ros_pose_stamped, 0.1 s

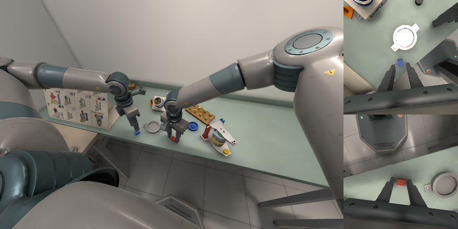R 433 171 14, 0 0 -100, 22 98 0, 42. L 380 377 69, 0 0 -100, -39 -92 0, 36. Base. Head 25 47. Camera 127 38 563, 62 29 -73, 43 -90 0
right_pose: {position: {x: 0.4333, y: 0.1709, z: 0.0140}, orientation: {x: -0.109, y: -0.994, z: 0.000, w: 0.002}}
right_gripper: {position: 0.0420}
left_pose: {position: {x: 0.3797, y: 0.3768, z: 0.0691}, orientation: {x: -0.980, y: 0.199, z: -0.001, w: 0.000}}
left_gripper: {position: 0.0360}
base: {forward: 0.0000, left: 0.0000, turn_left: 0.000}
head: {pan: 0.442, tilt: 0.817}

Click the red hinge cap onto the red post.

right_pose: {position: {x: 0.4335, y: 0.1707, z: 0.0141}, orientation: {x: -0.109, y: -0.994, z: 0.000, w: 0.002}}
right_gripper: {position: 0.0020}
left_pose: {position: {x: 0.3798, y: 0.3767, z: 0.0691}, orientation: {x: -0.980, y: 0.198, z: -0.001, w: 0.000}}
